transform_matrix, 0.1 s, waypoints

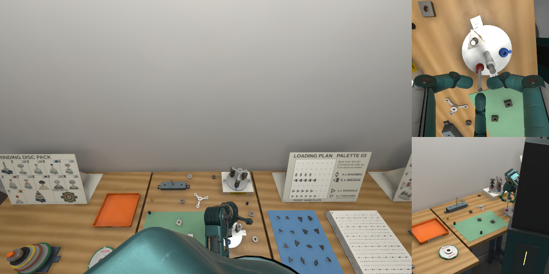R 283 164 941, 0 0 -100, -100 -1 0, 25, tips 0 -23 137, 18 10 136, -17 10 136. Base. Head 50 46. Camera 82 62 1729, 45 53 -72, 76 -65 0
matrix: 0.009 -1.000 0.003 0.283 -1.000 -0.009 0.000 0.164 0.001 -0.003 -1.000 0.941; gripper: 0.025; thumb: 0.000 -0.023 0.137; index: 0.018 0.010 0.136; middle: -0.017 0.010 0.136
base: 0.000 0.000 0.000
head: 0.869 0.803

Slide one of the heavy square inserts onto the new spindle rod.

matrix: 0.010 -1.000 -0.001 0.262 -1.000 -0.010 0.002 0.173 -0.002 0.001 -1.000 0.963; gripper: 0.047; thumb: 0.000 -0.032 0.138; index: 0.027 0.016 0.136; middle: -0.027 0.016 0.136
head: 0.853 0.807
